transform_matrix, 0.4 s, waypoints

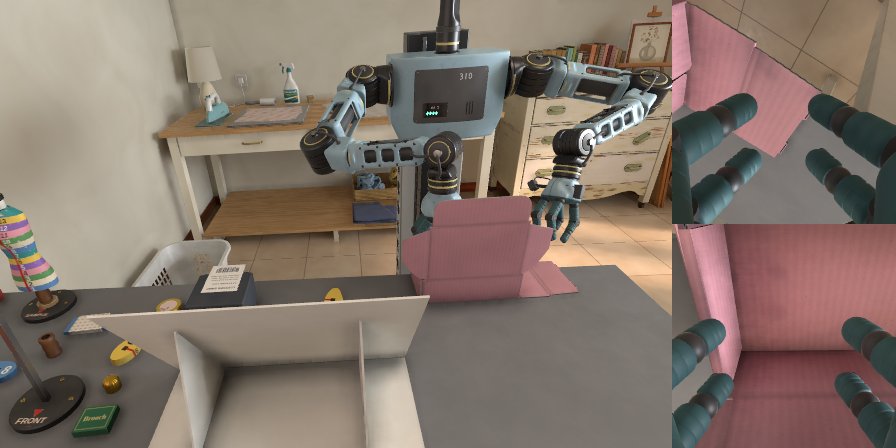R 492 -95 859, 13 1 -99, -2 100 0, 63, tips 18 -40 131, 19 40 131, -19 39 131, -19 -40 131. L 414 189 834, 38 -24 -89, -36 85 -39, 27, tips 18 21 131, 19 -23 131, -19 -22 131, -19 21 131. Base. Camera 1236 -294 1332, -88 -3 -47, 0 100 -6
right matrix: -0.991 -0.019 0.129 0.492 -0.018 1.000 0.007 -0.095 -0.129 0.004 -0.992 0.859; gripper: 0.063; thumb: 0.018 -0.040 0.131; index: 0.019 0.040 0.131; middle: -0.019 0.039 0.131; ring: -0.019 -0.040 0.131
left matrix: -0.851 -0.358 0.384 0.414 -0.467 0.850 -0.244 0.189 -0.239 -0.387 -0.891 0.834; gripper: 0.027; thumb: 0.018 0.021 0.131; index: 0.019 -0.023 0.131; middle: -0.019 -0.022 0.131; ring: -0.019 0.021 0.131
base: 0.000 0.000 0.000

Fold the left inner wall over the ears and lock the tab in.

right matrix: -1.000 -0.018 0.003 0.489 -0.018 1.000 0.005 -0.068 -0.003 0.004 -1.000 0.858; index: 0.019 0.040 0.132; middle: -0.019 0.040 0.131
left matrix: -0.861 -0.151 0.485 0.402 -0.280 0.937 -0.206 0.194 -0.424 -0.314 -0.850 0.816; index: 0.019 -0.022 0.131
